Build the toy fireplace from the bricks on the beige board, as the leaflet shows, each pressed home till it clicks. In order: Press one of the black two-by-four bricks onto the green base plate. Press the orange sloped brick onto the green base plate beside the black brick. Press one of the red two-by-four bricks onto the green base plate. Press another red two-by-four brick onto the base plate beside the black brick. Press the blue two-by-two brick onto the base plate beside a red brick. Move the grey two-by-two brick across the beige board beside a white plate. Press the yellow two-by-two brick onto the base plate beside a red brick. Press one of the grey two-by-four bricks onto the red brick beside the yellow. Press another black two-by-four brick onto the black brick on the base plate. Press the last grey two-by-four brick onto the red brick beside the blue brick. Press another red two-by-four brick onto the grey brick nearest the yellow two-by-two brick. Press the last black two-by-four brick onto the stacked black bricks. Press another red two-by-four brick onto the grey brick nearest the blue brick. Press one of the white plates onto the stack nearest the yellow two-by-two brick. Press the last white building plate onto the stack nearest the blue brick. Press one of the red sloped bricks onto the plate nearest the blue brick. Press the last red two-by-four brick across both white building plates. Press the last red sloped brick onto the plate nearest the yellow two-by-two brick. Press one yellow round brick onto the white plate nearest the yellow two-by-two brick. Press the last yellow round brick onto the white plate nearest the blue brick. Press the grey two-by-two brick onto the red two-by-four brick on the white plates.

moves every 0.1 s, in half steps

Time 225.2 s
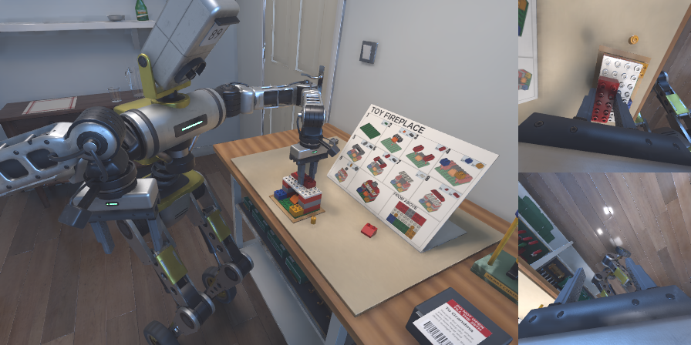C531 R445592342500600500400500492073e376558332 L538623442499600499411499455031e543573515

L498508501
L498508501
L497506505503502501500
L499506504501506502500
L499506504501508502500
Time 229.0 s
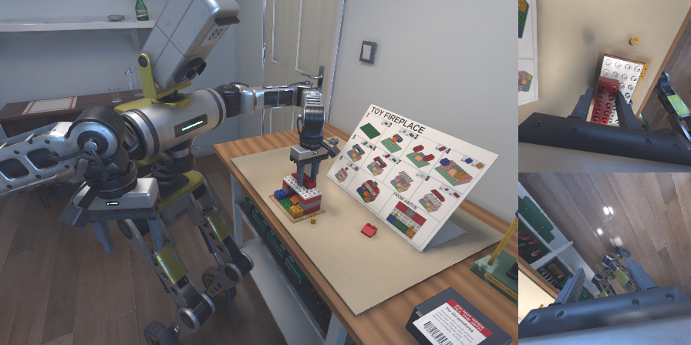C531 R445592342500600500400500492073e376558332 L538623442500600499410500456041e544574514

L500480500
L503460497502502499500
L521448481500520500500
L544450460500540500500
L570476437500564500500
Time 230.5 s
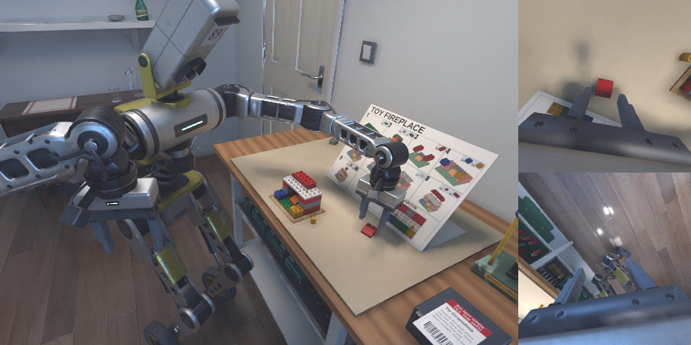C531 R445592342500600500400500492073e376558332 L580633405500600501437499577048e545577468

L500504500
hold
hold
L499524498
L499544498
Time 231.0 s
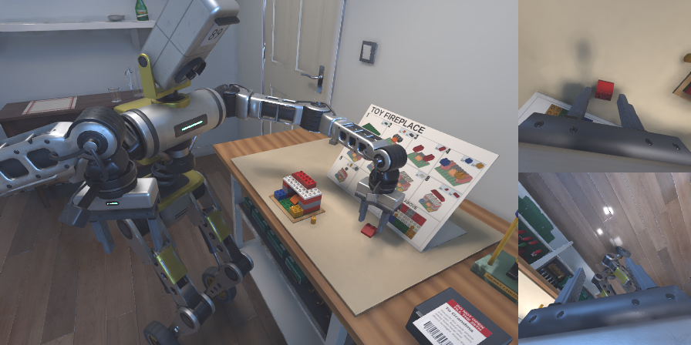C531 R445592342500600500400500492073e376558332 L579637405500600500437500577048e545578468

L499538498
L500518500
hold
hold
L500500500498500501470
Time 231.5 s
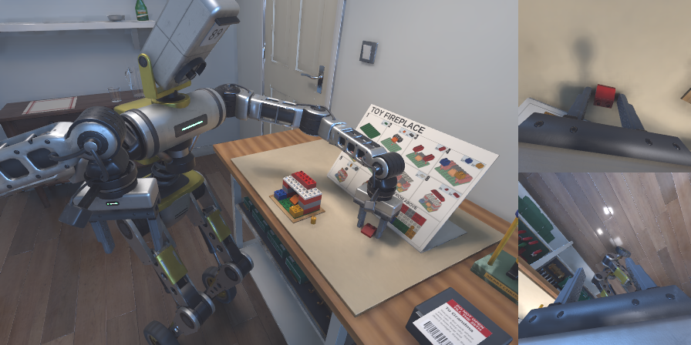C531 R445592342500600500400500492073e376558332 L579640404500600500437500577048e545581467

hold
hold
hold
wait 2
L500482500
L496464501500496500500
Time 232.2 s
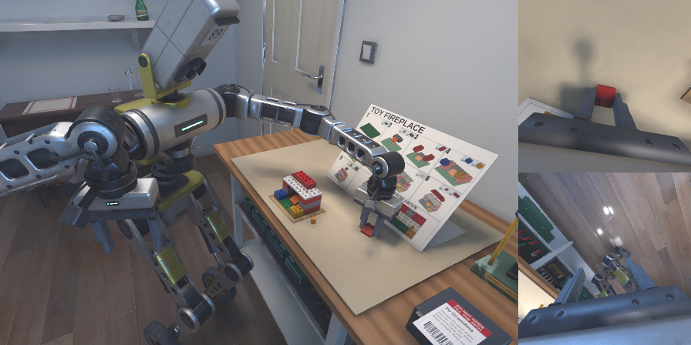C531 R445592342500600500400500492073e376558332 L579639405500600500437500577031e545580468

L480454515500478500500
L457452531502456499500
L440446547500434500500
L426440556501418502500e511472580
L417440563501412502500e506474578
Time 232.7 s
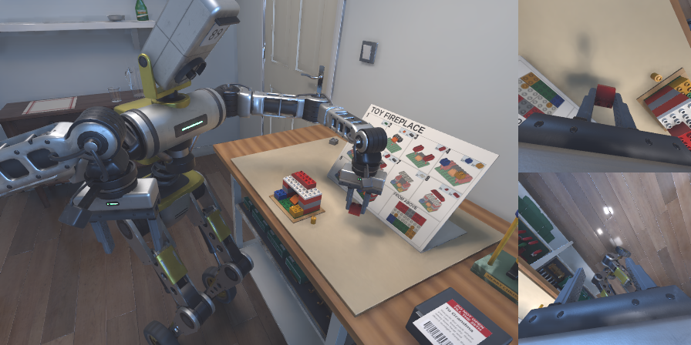C531 R445592342500600500400500492073e376558332 L567625413501600499409501541031e548575483

L415444563501410502500e501482573
L415450563501410502500e498484566
L419460560501412502500e494486561
L434482549501428502500e494494546
L454500534501450502500
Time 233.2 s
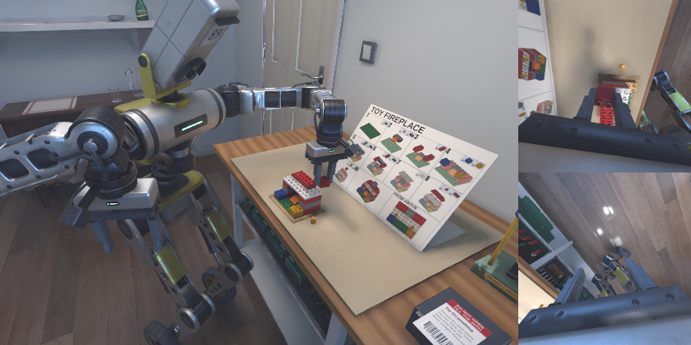C531 R445592342500600500400500492073e376558332 L546614429501600499406500466031e547571501

L476510516501474502500
L493508504
hold
L500502500
hold
hold
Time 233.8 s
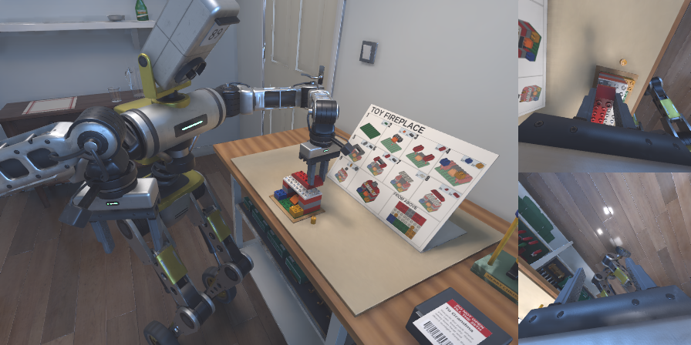C531 R445592342500600500400500492073e376558332 L543616431500600500411500455031e547571503

L499516498
L499532498
L496532501
L496522506
L502514506
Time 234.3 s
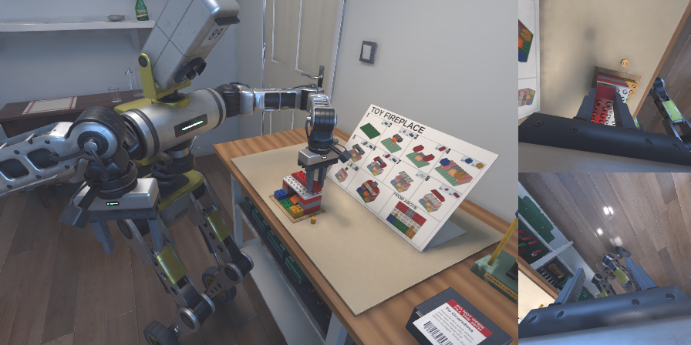C531 R445592342500600500400500492073e376558332 L542622431500600499411500455031e547574503

L510508505
L503506501
L492506496
L493512498502500499500
L498520501
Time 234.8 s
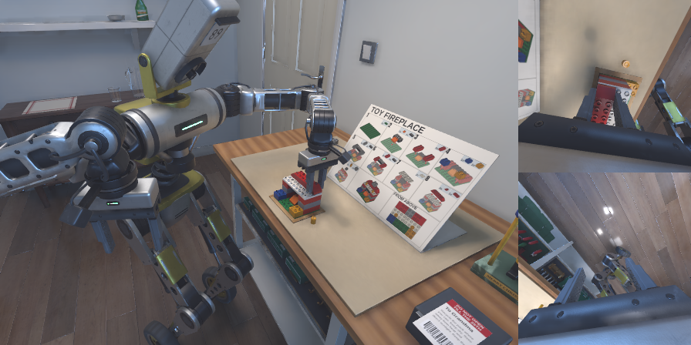C531 R445592343500600500400500492073e377558332 L543623431501600500411501455031e547574503

L501520502
hold
hold
L500508500
L500502500501500502510
hold
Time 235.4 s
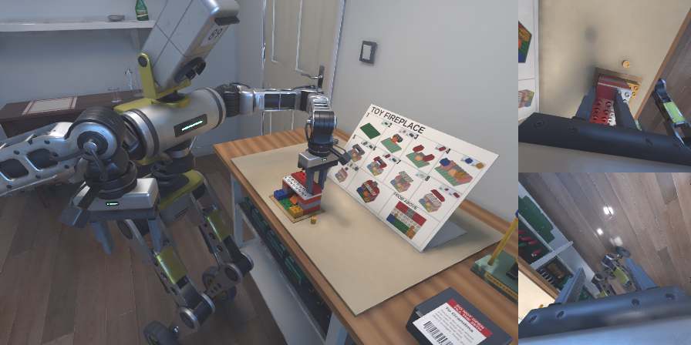C531 R445592342500600500400500492073e376558332 L543623431500600500411500455041e547575503

L500500500
hold
hold
hold
L500480500
R500500500 L499462498500494500500
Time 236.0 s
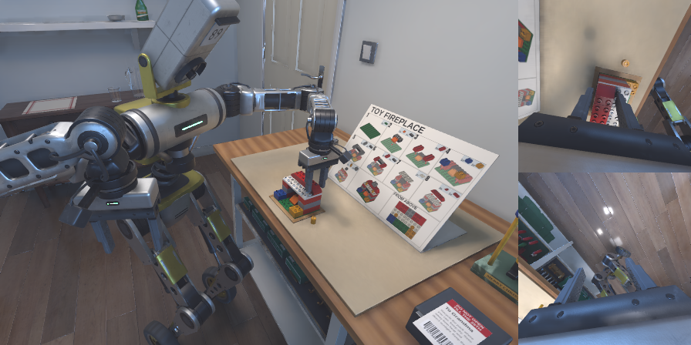C531 R445592342500600500400500492073e376558332 L543620431500600500411500455041e547574503

L498458488500462500500
L498466480500428500500
L498474475500410500500e506484473
L496480474500406500491e503482470
L496488474500406500500
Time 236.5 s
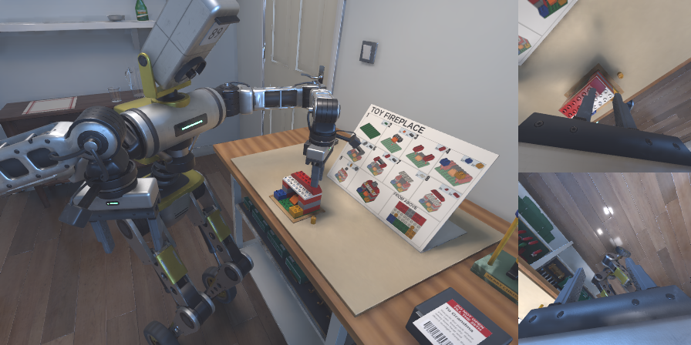C531 R445592342500600500400500492073e376558332 L542613426500600500454500411032e548570497

L498492473500406500500
L498496473500406500500
L496502474500406500500
L496514474500406500500
L498528473500406500500
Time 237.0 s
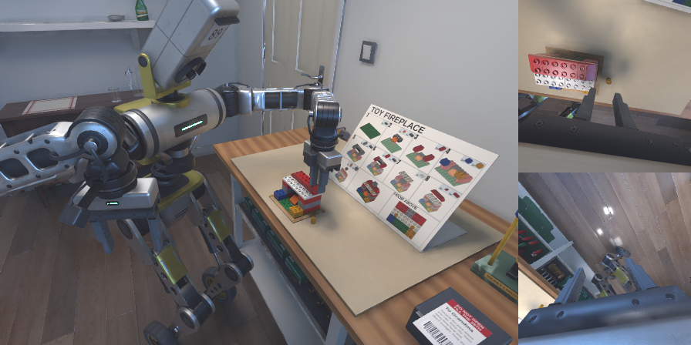C531 R445592342500600500400500492073e377558332 L541614418500600500546500411032e548569490

L496554476500410500500
L497576478500420500500
L498580486500446500500e499530490
L498568492500474500500
L499544498
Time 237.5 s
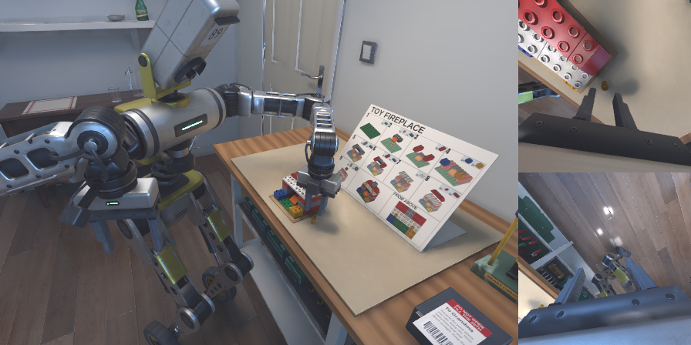C531 R445592342500600500400500492073e376558332 L540632414500600501584501445032e548576486

L500522500
hold
hold
hold
L503522503
L504542507
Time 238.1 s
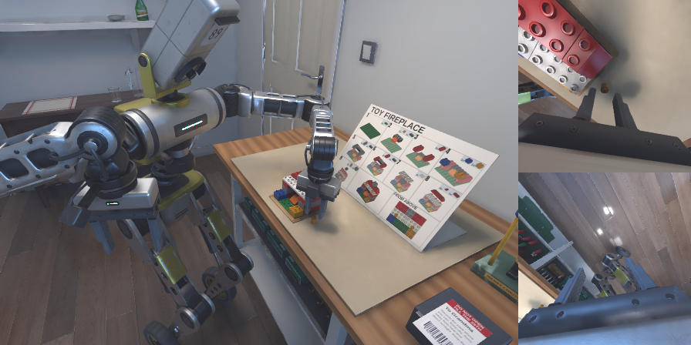C531 R445592342500600500400500492073e376558332 L541635415500600500583500445032e548578486

L504536507
L501518502
hold
hold
hold
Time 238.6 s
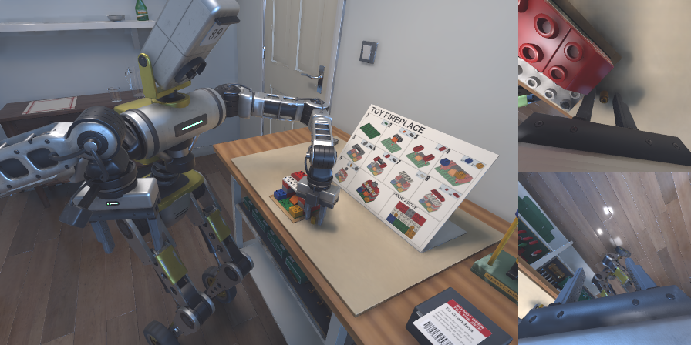C531 R445592342500600500400500492073e376558332 L541640415500600500583500445032e548581487

L500500500500500500468
hold
hold
hold
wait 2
L500482500
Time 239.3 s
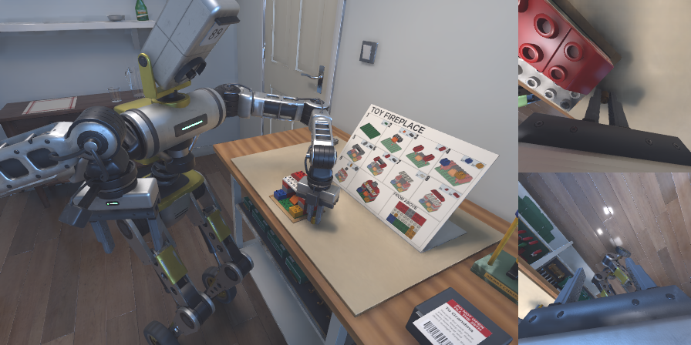C531 R445592342500600500400500492073e376558332 L541640415500600501583501445015e548581487

L500462500497500499500
L498444501
L492434502500504500500
L478420505503516501500
L464418514502530499500
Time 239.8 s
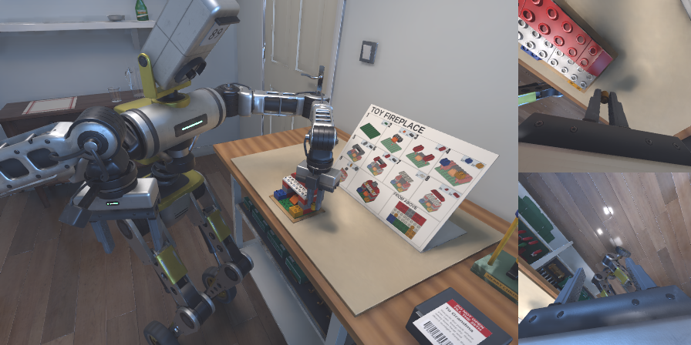C531 R445592342500600500400500492073e376558332 L539625416500600500581500441015e548574488

L459442534500550500500
L467472555500562500500
L484500556501554502500
L500516544501536502500
L504518526503518501500
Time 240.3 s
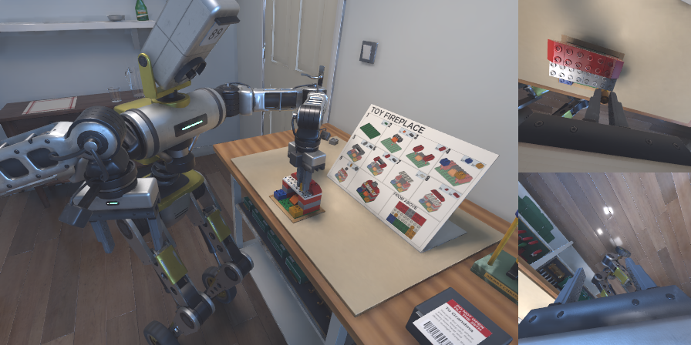C531 R445592342500600500400500492073e376558332 L533618427500600499547499412015e548572498

L503512510
hold
hold
hold
L504510499
